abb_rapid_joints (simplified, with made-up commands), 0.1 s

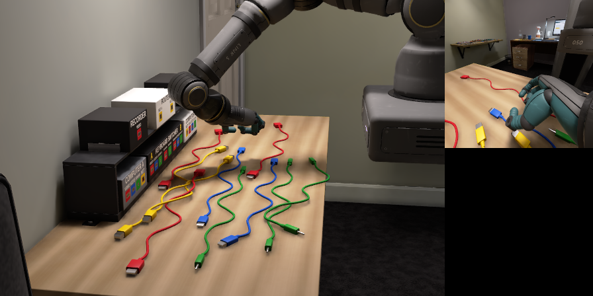R joints 26 75 39 80 107 -101 47, 432 -139 822, 11 -71 -70, -99 -15 0, 15, tips 14 20 91, 14 59 91, 5 37 62. Torso joints 580. Base. Camera 239 1168 1165, 17 -95 -28, -98 -18 -1
MoveAbsJ [25.5,74.8,39.4,80.2,107.1,-100.8,46.8], v10, fine, tool0;
g_MoveTo 15.3;
Set_thumb [13.9,20.0,90.7];
Set_index [14.1,59.3,91.4];
Set_middle [5.3,36.6,62.4];
Set_torso [580.4];
Set_base [0.0,0.0,0.0];

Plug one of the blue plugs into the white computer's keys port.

MoveAbsJ [25.6,75.2,39.2,79.6,107.0,-100.7,46.5], v30, fine, tool0;
g_MoveTo 15.2;
Set_index [14.0,59.0,90.6];
Set_middle [5.3,36.6,62.5];
Set_base [0.0,0.1,0.0];
